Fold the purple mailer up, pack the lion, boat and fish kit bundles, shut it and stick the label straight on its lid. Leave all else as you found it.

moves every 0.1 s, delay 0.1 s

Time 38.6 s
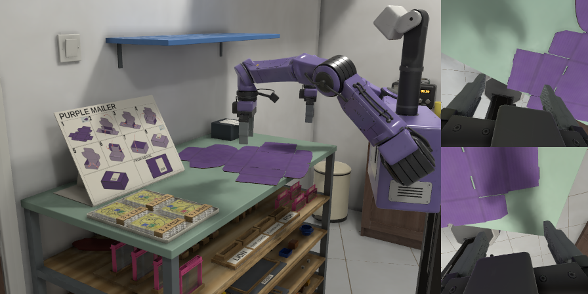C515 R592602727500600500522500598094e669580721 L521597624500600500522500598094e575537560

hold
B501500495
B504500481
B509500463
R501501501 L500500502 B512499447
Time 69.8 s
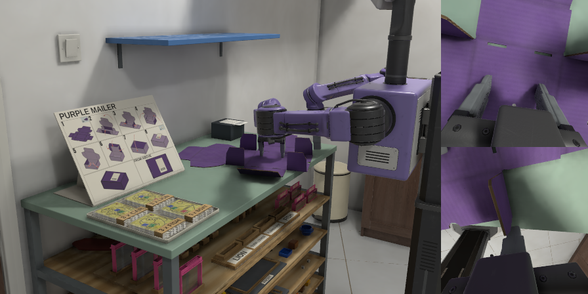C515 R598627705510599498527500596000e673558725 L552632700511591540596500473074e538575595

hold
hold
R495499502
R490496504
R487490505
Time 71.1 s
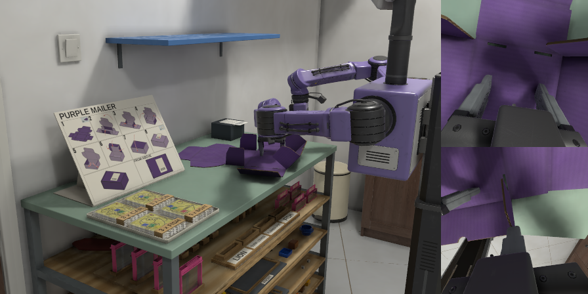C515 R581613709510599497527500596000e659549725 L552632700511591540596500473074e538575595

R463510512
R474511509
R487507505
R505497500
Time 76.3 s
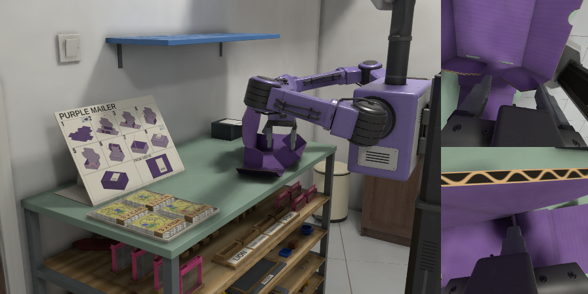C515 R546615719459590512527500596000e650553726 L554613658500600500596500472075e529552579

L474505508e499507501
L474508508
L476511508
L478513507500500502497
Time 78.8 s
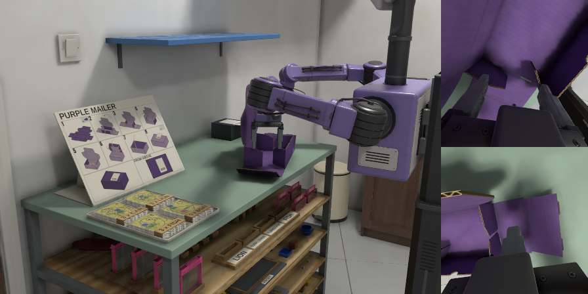C515 R557609737473596492526516595000e655554726 L542616667499600502600501503084e531553583

R520523560480497495500
R516532552482498497500
R511543539485499499500
R506551521490500500500
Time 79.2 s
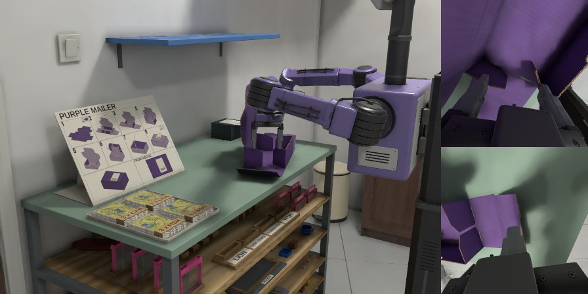C515 R564617756479593469525536590000e646558726 L542616667499600502600501503084e531553583

R501551506
R499537498
R498520498500500500500
hold
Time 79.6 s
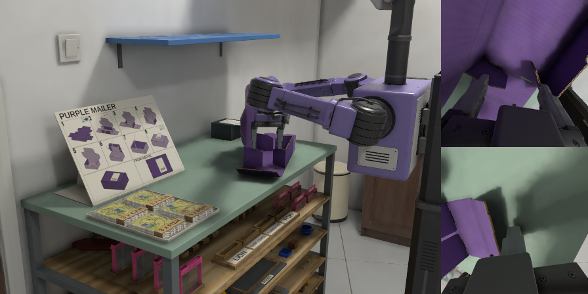C515 R565632758479590462525542587000e638566725 L542616667499600502600501503084e531553583

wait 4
R500502501
hold
hold
R496502490e508500503
R493502478e514497503
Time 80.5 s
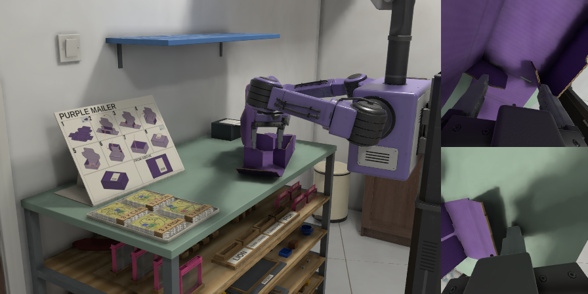C515 R565633758479590463525542587000e638567725 L542616667499600502600501503084e531553583

R490501469500500501500e519496504
R488500467500501503500e520496504
R489501469501502504500
R490501474501502505500
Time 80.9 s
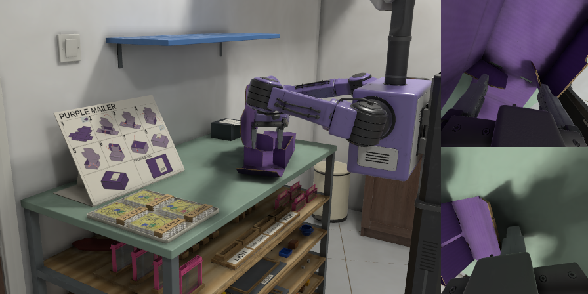C515 R562633749477590463524542587000e643566726 L542616667499600502600501503084e531553583

R492497481501502504500
R494491486500502504500
R495481488500501503500
R495473488500501503520
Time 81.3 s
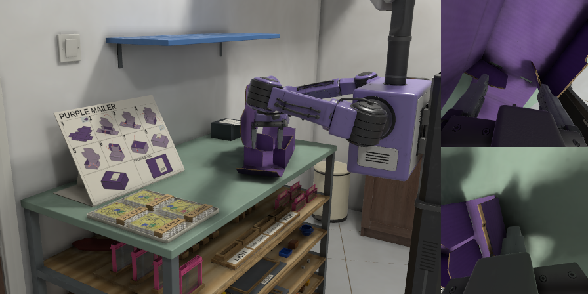C515 R559632742472589465525542587000e649564727 L542616667499600502600501503084e531553583

R494469487501502504500
R493471486501503506540
R491478482501503507525
R490485481502503507521 L501511500500499502500
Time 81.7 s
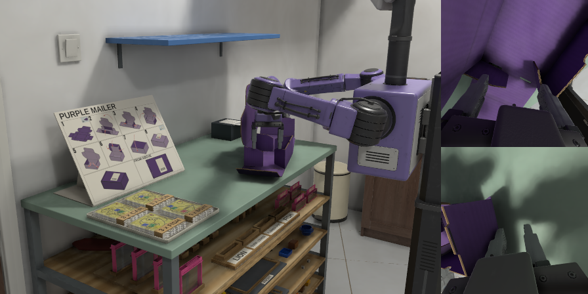C515 R558621738466588467525542587039e654561727 L542616667498600501600502503084e531553584

R489488480502504508500
R489491479502504508500 L500511500
R488490474502504509500
R488489471502504509500 L500511500
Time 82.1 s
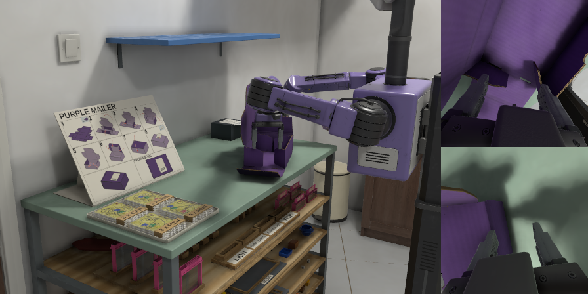C515 R555617731457586471525542587060e659560727 L542616667498600502600501504084e531553583

R491491477e508503500
R495497488
hold
hold
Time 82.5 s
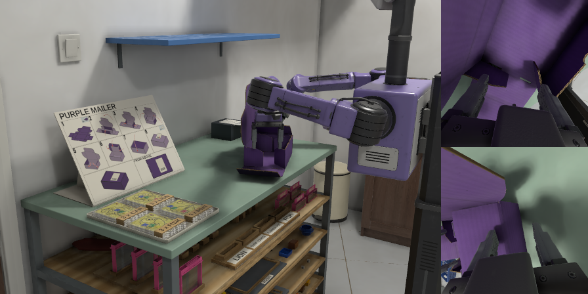C515 R552613723450583475525542587059e663560727 L542616667498600502600502504084e531553583

hold
R494501485500500500500 L500509500499501502503
R490502471501500500507 L500508500499502501506
R489509467505500499500 L501506500499503500500
